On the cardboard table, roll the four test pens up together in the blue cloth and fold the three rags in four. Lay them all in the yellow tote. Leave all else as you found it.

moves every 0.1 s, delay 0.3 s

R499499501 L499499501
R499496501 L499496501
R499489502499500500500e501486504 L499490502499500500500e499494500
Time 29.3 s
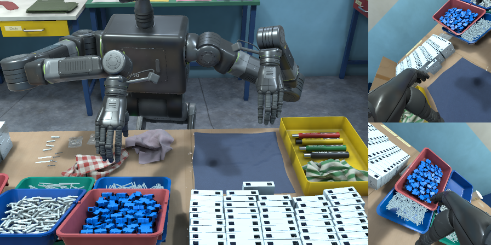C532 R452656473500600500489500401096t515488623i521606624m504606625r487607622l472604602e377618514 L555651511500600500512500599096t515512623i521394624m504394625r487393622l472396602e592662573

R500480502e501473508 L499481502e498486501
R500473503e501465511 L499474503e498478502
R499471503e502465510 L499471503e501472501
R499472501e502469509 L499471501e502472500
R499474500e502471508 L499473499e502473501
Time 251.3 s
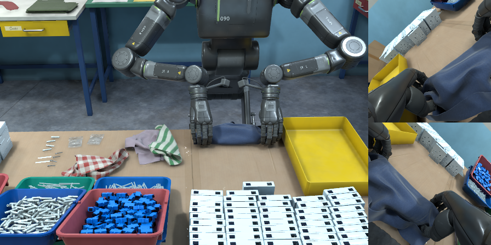C532 R515698543501600500512500401038t515525623i521578625m504579624r488578622l472581609e441651606 L568698542500600500509500600034t515474623i521427625m504424625r488428622l472426609e646636584

R500504502m500497500r500495500l501495500 Lr500502500l500502500
Rt500497501 Lt500504501
Rt500496501m500499501r500499500l500499500 Lt500505501r499500500l500499500
Rt500493501i500501500m500503501r500504500l500504500 L500503502t500508501i500497501m500497501r499494500l500494500
Rt499489501i500503500m500507500r500509500l500509500 Lt500512501i500493501m500494501r500489500l501491500
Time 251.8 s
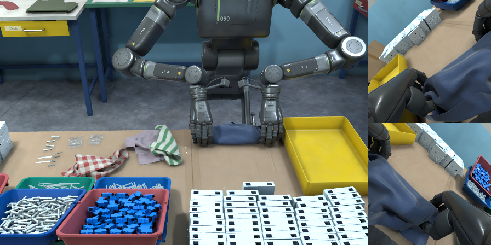C532 R515698543501600499512499401033t516526623i521576625m504572625r488570622l473572609e441652606 L568698542500600500509500600033t515474623i521427625m504426625r488431622l472429609e646636584

Rt499488501i500504500m500508500r500510499l500510500 Lt500513501i500492500m500494500r500488500l501491500
R500503502t500488501i500504500m500507500 L501503502t500512501i500492500m499494500l500493500
Rt500488501i500504500r500503500 Lt500511501m499496500
Rt500489501 Lt500511500i500499500m500499500l500498500
Rt500490501m500500501 Ll500499500
Rt500500501i500499500r500496500l500496500 Lt500499500r500504500l500503500
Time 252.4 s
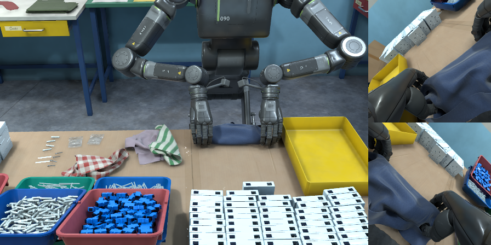C532 R515698543501600500512500401047t515518624i521579625m504580625r488580621l473582610e442652606 L568698542500600500509500600050t515483624i521418625m504419625r487418622l473418609e646636584

Rt501509500i500496500m500498500r500495500l500495500 L500502502t501490500i500503500m500502500r500505500l500505500
Rt501517498i500492500m500497499 Lt501482499i500506500m500504500
R499503502t502520496i500491499m500496499 L500503501t502479497i500508499m500505499
Rt502518496i500492499m500495499r500498500l500498500 Lt501482497i500508499m500505499r500503500l500502500
Rt501510498i500493499m500495500r500496500l500496500 Lt501488497i500508499m500505499r500505500l500504500
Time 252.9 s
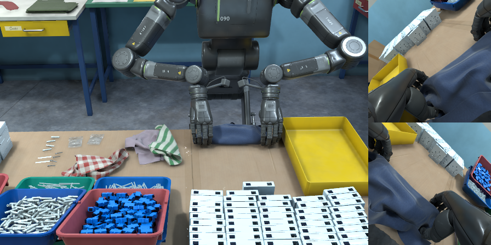C532 R515697543501600500512500401050t514515625i521579625m504580625r488577622l473578610e442652606 L568698543500600500509500600052t515486624i521420625m504419625r487422622l473420609e646636584

R500503501t500501501i500496500r500495500l500496500 Lt500498500i500505500m500504500r500506500l500505500
Rt499497502r500495500l500496500 Lt500503501r500505500l500505500
Rt499495502r500496500l500496500 L501503503t499505502i500502500r500504500l500504500
Rt499496501i500499500m500498500r500497500 Lt499505501l500503500
R500504502t499496501l500497500 Lt500504501i500502500
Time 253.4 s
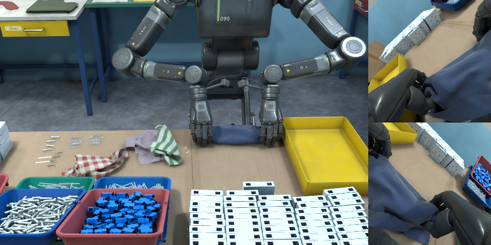C532 R515698543501600499512499401024t516534622i521571624m504574624r488572622l473574609e441652606 L567698542500600499509501600025t516466622i521427625m504426624r487428622l472426609e646636585

Rt499495501 Lt500504501i500501500m500500501r500501500
Ri500500501m500500501l500499500 Lt500504501
Rt500492502i500501501r500502500l500503500 L500504503t500506501r500498500l500498500
R500503503t500490502i500502501m500501501r500505500l500506500 Lt500509501i500501500r500496500l500496500
Rt500490501r500506500l500506500 Lr500495500l500495500
Rt500490501i500503500m500501500 L500503503t500509501
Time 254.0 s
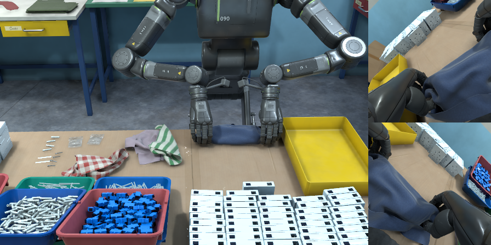C532 R515698543501600499512499401027t515530623i521571625m504572625r488568622l472570610e442652606 L567698542500600499509501600030t515471623i521426625m504427625r487431622l472429609e646636585

Rt500491501m500501500 Lt500509502
Rt500492501 Lt500509502
Rt500492501
Rt500492501i500501500 Lt500508501
Rt500492501 Lt500508501
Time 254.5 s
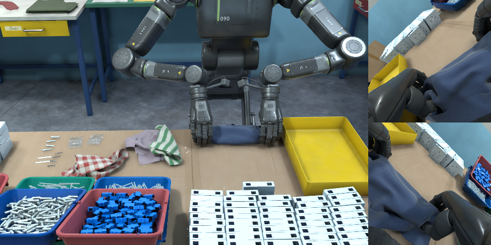C532 R515697543501600500512500401036t515522624i521574625m504573625r488574622l472576610e442652606 L567698543500600500509500600036t515478624i521427625m504427625r487426622l472424609e646636585

L501503502
Rt500493501i500499500
Rt500493501 Lt500507501
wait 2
R499503502t500499500r500496500l500496500 Lt500499500r500504500l500504500
Rt501508499i500496499m500498499r500494500l500495500 Lt501491499i500503500m500502500r500506500l500506500
R500503502t501515497i500492499m500496499 L500502503t501483497i500507499m500504499
R500502502t501520496i500490498m500494499 Lt502478495i500510498m500506498
Rt501517496i500491498m500495499r500497500l500497500 Lt502482495i500509498m500506498r500503500l500503500
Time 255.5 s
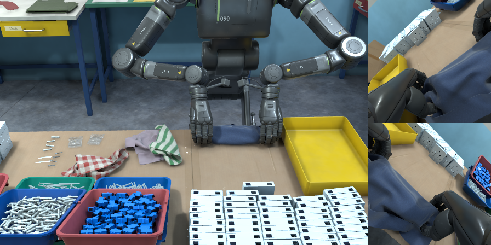C532 R515697544501600500512500401037t515521624i521573625m504573625r488571622l472572610e441652606 L567698543500600500509500600038t515480625i521428625m504427625r487429622l472428609e646636584

Rt501510497i500492498m500495499r500496500l500496500 Lt501489497i500508499m500506500r500504500l500504500
R500501501t500505499m500495500r500495500l500495500 Lt500497499i500504499m500504500r500504500l500504500
R500502501t500499501i500498500m500497500l500496500 L500501502t500502501i500502500r500504500l500504500
Rt499495502i500500501m500499501r500497500l500496500 Lt500505502m500501500r500504500l501504500
Rt499494502r500497500 L500502501t500506503i500499501m500500501
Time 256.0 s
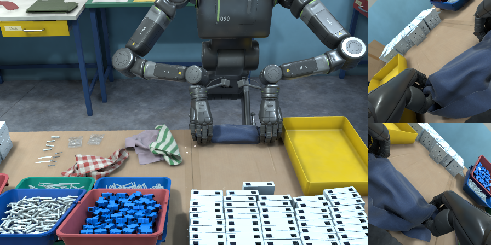C532 R515698544500600500512500401007t516541620i521561623m504565624r488564622l472566610e441652606 L567698543500600500509500600008t516459620i521438624m504436624r487436622l472434609e646636585

Rt499494502i500502501 Lt499506502
Rt500495502i500502501l500498500 Lr500501500l500501500
R500502502l500499500 L500502501t500505502
Rt500494502i500503501m500500501r500502500l500502500 L500501501t500506502i500498501m500498501r500498500l500498500
Rt500497502m500501501l501502500 Lt500504502i500497501m500499501l500498500
R501502502t500505499i500498500m500499500r500500499l501500500 L500502501t500497499i500501500m500501500r500501500l500501500
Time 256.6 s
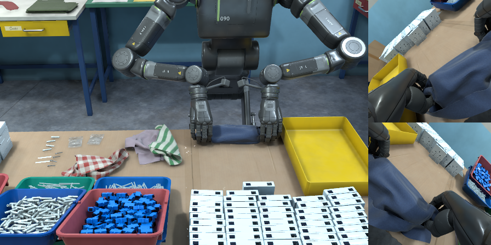C532 R515698544500600499512499401013t516535622i521562624m504565624r488561622l472562610e441652606 L567698543500600500509500600012t516464622i521438624m504437624r487440622l473438609e646636585

Rt501512496i500494498m500497499r500499500 L500502501t501490497i500505499m500504499
Rt501512496i500492498m500496499r500498500l500498500 Lt501492498m500503499
Rt501511496i500493498m500496499r500498500 L500501502t501489497i500507498m500504499
Lt501490497i500508498m500503499r500501500l500501500
Ri499494498m500497499l500499500 L500502502i500508498m500503499r500502500l500502500
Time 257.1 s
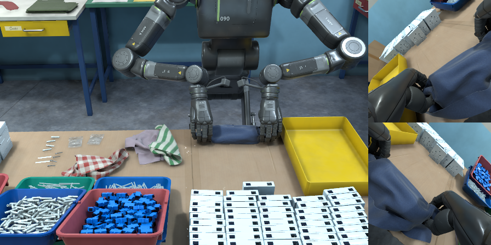C532 R515698544500600499512499401004t516543621i521560624m504563624r488561622l473563610e442652606 L567698543500600500509500600006t516459621i521437625m504439624r487440622l473438609e646636585

R501502502t501508497r500499500 L499502502t501492497i500509498m500503499
Rl500499500 Lt501492497r500502500l500502500
R500502503i500493498r500499500l500499500 L499501503m500503500
Lt501491496m500504499
Rr500499500 Li499509497r500501500l500501500
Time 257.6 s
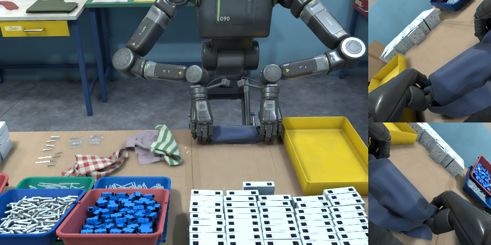C532 R515698544501600499512499401002t516544621i520560624m504561624r488559621l473561610e442652607 L567698543500600499509501600001t516456621i521439625m504441624r487442622l472440609e646636585

R501502502m500497499 L499502502
Lt501491496
Rt501508497
Rl500499500 L500501502
hold
Ri500492498 Lr500501500
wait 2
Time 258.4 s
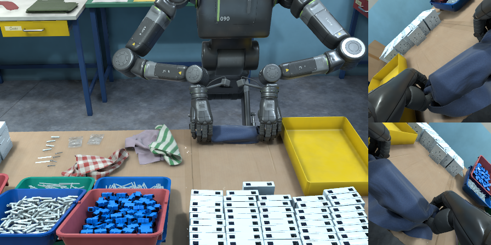C532 R515698544500600499512499401002t516544621i521560624m504560624r488558621l472559610e442652607 L567698544500600500509500600000t516456621i520439625m504441624r487444622l472442609e646636585

R501498502r500499500 L500498501
R501495502t501509497 L500495500
R501492500 L500492499
R500491499i499492498m500497500 L500490499
R500490499t501510496i499491497r500499500l500499500 L500490499
R500490499m500496499 L500490499l500501500
R500490499i500490497r500499500l500498500 L500490499
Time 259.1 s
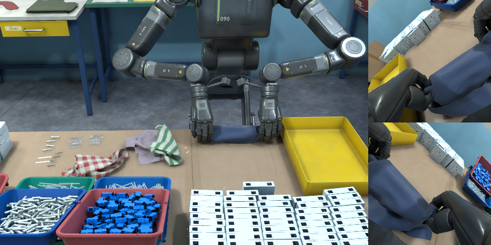C532 R515696545500600500512500401002t516544621i521560625m504560624r488557621l472559610e442652606 L567696544500600500509500600000t515456621i520440624m504442624r487444622l472442609e646636584

R501490499 L500490499
R500490499t501511496 L501490499
R500490499m501496499r500499500 L501490500t502490496
R500491499 L500490500
R501491500t501512495 L500491500m500503499
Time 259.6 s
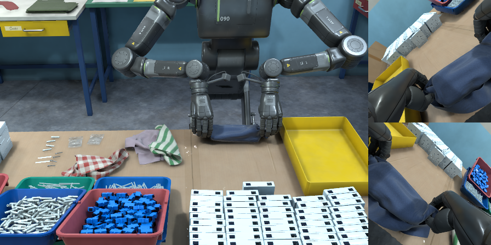C532 R515692544500600500512500401001t516543622i521560625m504559624r488556621l472557610e442651604 L567692543500600500509500600000t515456621i520440624m504442624r487444622l472443609e646634584

Ri499489497r500499500l500499500 L500494500
hold
Rm500496499
Rt501513495i499489496r500499500
Rm500495499l500499500
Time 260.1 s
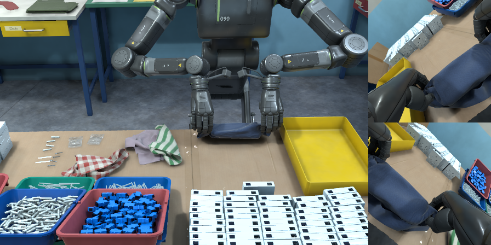C532 R515688544500600500512500401001t516543622i521560626m504559624r488555622l472557610e442650603 L567689543500600500509500600000t516456621i520440624m504442624r487444622l472443609e647633583

Rr500499500
Rt501514494i499488496m500495498r500499500
hold
Rr500499500
hold
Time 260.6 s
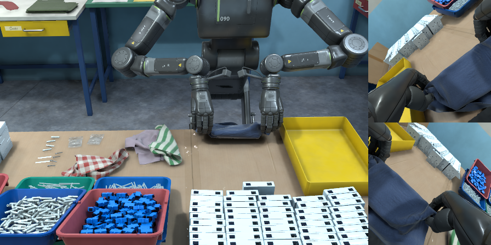C532 R515688544500600500512500401001t516543622i521559626m504558625r488554622l472556610e442650603 L567689543500600500509500600000t516456621i520440624m504442624r487444622l472443609e647633583

R502495500500501500500l500499500 L502495497500502500500
R505490500500503499500 L505490493500504501500
R507487501500503498500 L507487490500504501500
R508487501500503498500 L508486490500505501500t501490496i500509497e509485499
R508487501500503499500 L507487489500505501500
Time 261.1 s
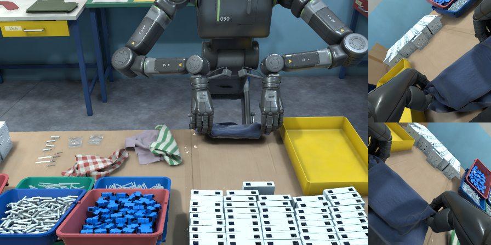C532 R516687543501600500510500401001t516543622i520559626m504558625r488553622l472555610e443650603 L568687541500600500512500599000t516456621i520440624m504442624r487445622l472443609e648631583

R509487501501503498500 L507487488500505501500
R510489501501504498500 L508489488500506501500
R510490501500504498500 L508489488500506501500
R511490501500504498500 L508490487500506502500
R510491501500503497500 L508491487500506502500
